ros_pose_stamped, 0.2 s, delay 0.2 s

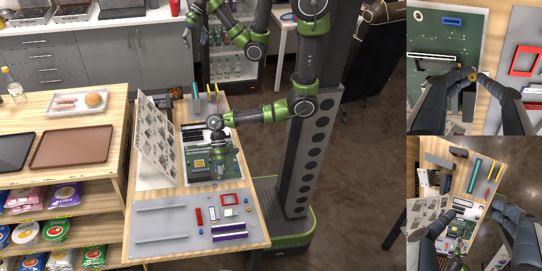R 392 -316 405, 0 0 -100, -91 -41 0, 65, tips 0 -42 145, 12 40 146, -12 40 146. L 358 227 51, 0 1 -100, 0 100 1, 6, tips 0 11 145, 12 -12 146, -12 -12 146. Base. Camera 487 1142 1068, -6 -75 -65, -99 11 -4
right_pose: {position: {x: 0.3924, y: -0.3162, z: 0.4053}, orientation: {x: 0.839, y: -0.544, z: 0.000, w: 0.000}}
right_gripper: {position: 0.0652}
right_thumb: {thumb_x: 0.0000, thumb_y: -0.0419, thumb_z: 0.1454}
right_index: {index_x: 0.0115, index_y: 0.0404, index_z: 0.1465}
right_middle: {middle_x: -0.0115, middle_y: 0.0404, middle_z: 0.1465}
left_pose: {position: {x: 0.3579, y: 0.2271, z: 0.0505}, orientation: {x: 0.001, y: -1.000, z: -0.003, w: 0.000}}
left_gripper: {position: 0.0060}
left_thumb: {thumb_x: 0.0000, thumb_y: 0.0114, thumb_z: 0.1448}
left_index: {index_x: 0.0115, index_y: -0.0117, index_z: 0.1464}
left_middle: {middle_x: -0.0115, middle_y: -0.0117, middle_z: 0.1462}
base: {forward: 0.0000, left: 0.0000, turn_left: 0.000}

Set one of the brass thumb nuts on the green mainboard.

right_pose: {position: {x: 0.3920, y: -0.3162, z: 0.4054}, orientation: {x: 0.839, y: -0.544, z: 0.000, w: 0.000}}
right_gripper: {position: 0.0654}
right_thumb: {thumb_x: 0.0000, thumb_y: -0.0424, thumb_z: 0.1451}
right_index: {index_x: 0.0115, index_y: 0.0407, index_z: 0.1465}
right_middle: {middle_x: -0.0115, middle_y: 0.0407, middle_z: 0.1465}
left_pose: {position: {x: 0.3587, y: 0.2262, z: 0.0482}, orientation: {x: 0.001, y: -1.000, z: -0.001, w: 0.000}}
left_gripper: {position: 0.0000}
left_thumb: {thumb_x: 0.0000, thumb_y: 0.0003, thumb_z: 0.1404}
left_index: {index_x: 0.0115, index_y: -0.0024, index_z: 0.1430}
left_middle: {middle_x: -0.0115, middle_y: -0.0018, middle_z: 0.1422}
base: {forward: 0.0001, left: 0.0001, turn_left: 0.000}
